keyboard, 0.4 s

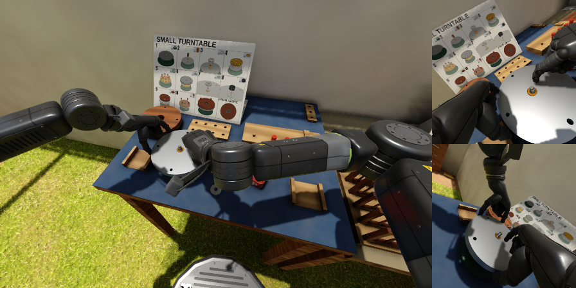R -73 384 281, -17 95 27, -50 -32 81, 46, tips 11 5 123, 15 89 124, 6 43 74, -10 41 66, -21 39 59. L -190 396 345, 19 97 -12, -45 -2 -89, 52, tips 4 -8 124, 10 -104 123, 6 -44 64, -10 -41 58, -21 -41 52. Base. Head 6 40. Camera 465, -1 76 65, 100 1 0

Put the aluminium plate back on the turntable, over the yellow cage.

R> d10 s6 x17 thumb 0 -3 0 L> a9 f1 w7 e2 z4 thumb 0 2 0 index 0 -4 -1
